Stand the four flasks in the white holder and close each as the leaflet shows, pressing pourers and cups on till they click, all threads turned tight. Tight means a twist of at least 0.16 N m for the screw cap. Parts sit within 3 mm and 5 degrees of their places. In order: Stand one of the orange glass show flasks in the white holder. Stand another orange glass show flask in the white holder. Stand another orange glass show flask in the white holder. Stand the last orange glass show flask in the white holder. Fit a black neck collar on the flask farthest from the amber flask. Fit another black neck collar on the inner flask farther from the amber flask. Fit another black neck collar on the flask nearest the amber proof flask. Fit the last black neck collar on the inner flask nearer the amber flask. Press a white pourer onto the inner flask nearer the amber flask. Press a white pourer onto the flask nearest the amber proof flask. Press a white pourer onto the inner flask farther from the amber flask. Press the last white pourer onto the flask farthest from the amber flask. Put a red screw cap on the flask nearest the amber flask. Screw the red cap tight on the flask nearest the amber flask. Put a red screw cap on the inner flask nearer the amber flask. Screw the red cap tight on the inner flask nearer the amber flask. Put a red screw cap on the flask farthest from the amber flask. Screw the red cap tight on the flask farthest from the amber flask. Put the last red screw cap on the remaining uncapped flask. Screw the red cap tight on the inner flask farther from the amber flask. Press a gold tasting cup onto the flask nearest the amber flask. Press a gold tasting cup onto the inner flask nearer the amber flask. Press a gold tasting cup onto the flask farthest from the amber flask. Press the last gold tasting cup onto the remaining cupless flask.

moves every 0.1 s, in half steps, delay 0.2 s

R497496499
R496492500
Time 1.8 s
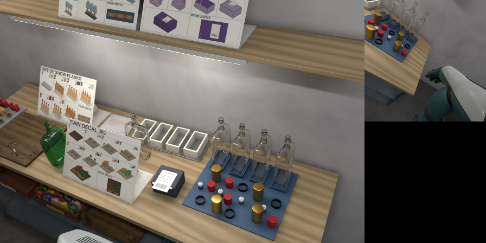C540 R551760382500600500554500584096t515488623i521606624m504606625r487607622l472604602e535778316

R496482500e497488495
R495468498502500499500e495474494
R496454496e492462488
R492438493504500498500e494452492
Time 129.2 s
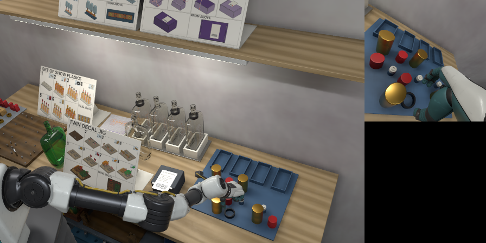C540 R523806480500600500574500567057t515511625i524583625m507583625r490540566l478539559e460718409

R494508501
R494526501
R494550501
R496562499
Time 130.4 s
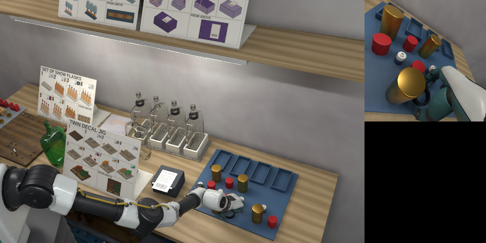C540 R523826480500600500574501567057t515511625i524583625m507583625r490540566l478539559e447741421

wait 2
R493492502
hold
R493492502
hold
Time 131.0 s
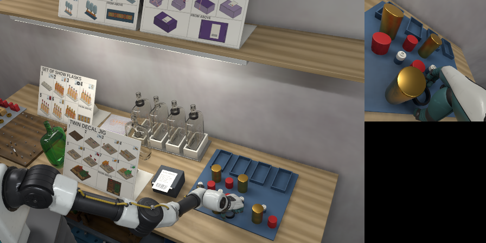C540 R523826480500600500574500567057t515511625i524583625m507583625r490540566l478539559e447741421

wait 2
Rt500504500i500495500m500495500
R496496499
Rt500504500i500495500m500495500
Rt500504500i500495500m500495500
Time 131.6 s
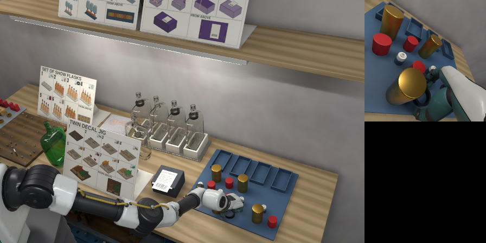C540 R523826481500600500574500567055t515511625i524582626m507582625r490540566l478539559e447741420

R493496499t500504500i500495500m500495500
Rt500504500i500495500m500495500
Rt500504500i500494500m500495500
R496492499t500499500i500499500m500495500
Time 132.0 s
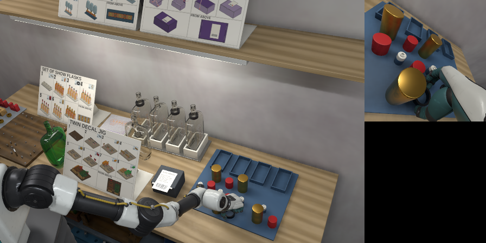C540 R523826481500600500574500567043t515516625i524575626m507575625r490540566l478539559e447741421

R496476499t500504499i500498499m500498499
R496454502t501512498i500496499m499497498r500500498l501500499
R501430508500502500500t501519497i499493499m499495498r500500497l501500497
R504414521500504500500t501519497i499492499m500493498r500500497
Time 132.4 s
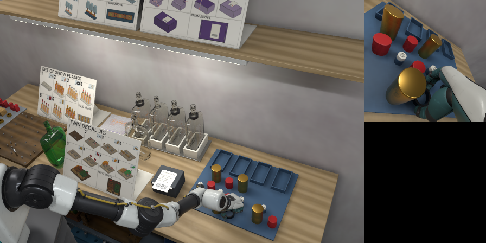C540 R523825481500600500574500567041t515516625i524572626m507571626r490540566l478539559e448740420

R501406544500506500500i499490498m500491498r500500497l501500497
R487412561i499489498r500500497l500500498
R464422571500504500500r500500497l500500498
R440434572t502518496r500500497l500500498
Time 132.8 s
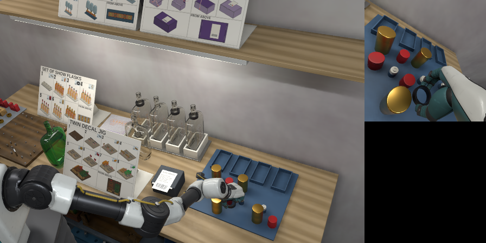C540 R524810485500600500576500566038t515519624i524573626m506572625r490540563l479539556e454730414

R421446567
R411454560r500501497l500501498
R403462553500498500500
R402464549
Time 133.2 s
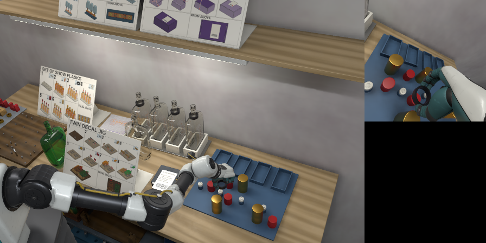C540 R514797499500600500577500564038t515519624i524572626m506571625r490540559l479539554e457724415

R398464547r499501499l500501499
R395466544500498503500
R395468539500496503500
R394468536500496500500r500502499l500501499
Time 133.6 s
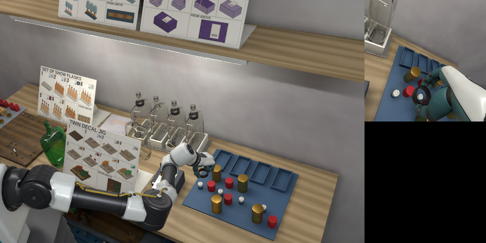C540 R495790510501600500576500565038t515519624i524572626m506571625r490541557l478541552e456726416

R398468534
R404470531500498500500
R424476524
R450484514499498502500
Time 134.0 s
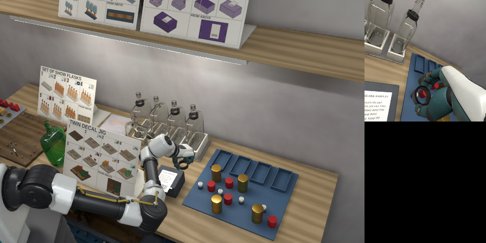C540 R474784517500600500575499566038t515519624i524572626m506571625r490543556l478542551e450737419

R474490507499498502500
R486494504
R493496502
hold
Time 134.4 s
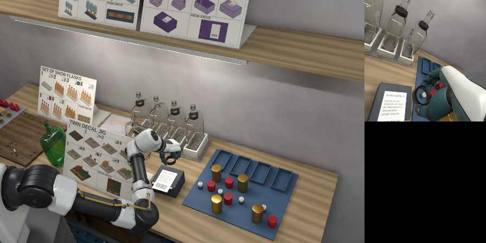C540 R463781521500600500574500567038t515519624i524572626m506571625r490543556l478542551e443746423

hold
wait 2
R500500500
hold
R500500500
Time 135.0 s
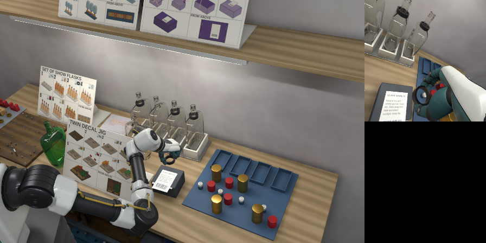C540 R463781521500600500574500567038t515519624i524572626m506571625r490543556l478542551e442746424

hold
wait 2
B502501500
B510504500
B521508500
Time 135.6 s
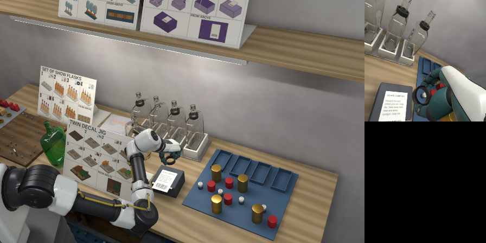C540 R463781521500600500574500567038t515519624i524572626m506571625r490543556l478542551e442746424

B531512500
B538515500
B541516500
B539515500
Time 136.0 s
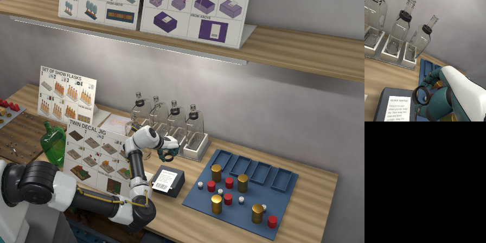C540 R460781528499600500574500567038t515519624i524572626m506571625r490543556l478542551e438747432

B532513500
B524510499
B512505500
hold
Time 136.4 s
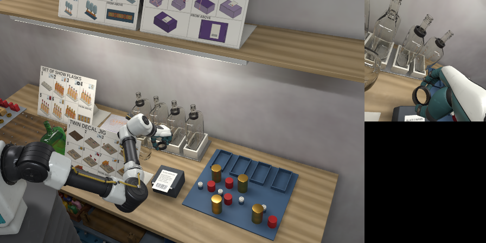C540 R452782546500600499574501567038t515519624i524572626m506571625r490543556l478542551e432746448

hold
hold
hold
hold
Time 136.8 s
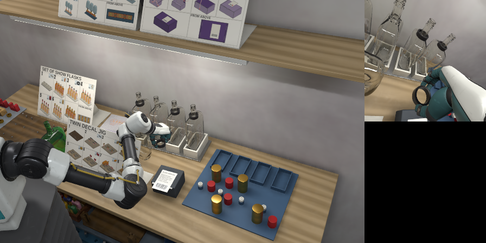C540 R452781547500600500574500567038t515519624i524572626m506571625r490543556l478542551e431746450

hold
hold
hold
R500486513500498500500
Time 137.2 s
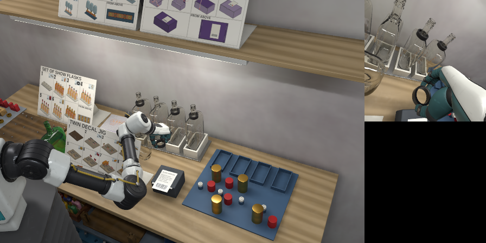C540 R451781548500600500574500567038t515519624i524572626m506571625r490543556l478542551e431746451

R502472530500496500500
R504456552500492500500
R506446569501490498500
R505438583501488498500
